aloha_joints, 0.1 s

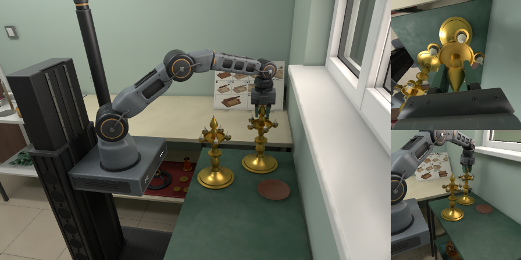R joints -28 50 56 0 74 115, 587 279 258, 0 0 -100, 100 5 0, 33. Torso joints 486. Base. Camera 579 -803 757, -22 85 -47, 97 22 -6
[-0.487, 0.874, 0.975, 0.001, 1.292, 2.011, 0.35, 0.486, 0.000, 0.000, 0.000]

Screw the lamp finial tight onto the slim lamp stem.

[-0.488, 0.874, 0.975, 0.000, 1.292, 2.452, 0.25, 0.486, 0.000, 0.000, 0.000]
